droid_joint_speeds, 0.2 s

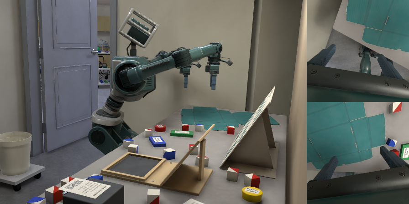R joints 113 22 -94 80 -70 98 -121, 493 -85 973, 0 0 -100, 0 -100 0, 110. L joints 122 70 -103 125 109 -98 55, 343 281 922, 0 0 -100, 0 -100 0, 110. Torso joints 245. Base. Camera 351 -1841 1218, -10 98 -19, 99 11 3

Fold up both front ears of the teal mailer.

[0.00, 0.00, 0.00, -0.01, 0.00, 0.00, 0.00, 0.00, 0.00, 0.00, 0.00, -0.01, 0.00, 0.00, 0.00, 0.00, 0.000, 0.062, 0.031, 0.04]
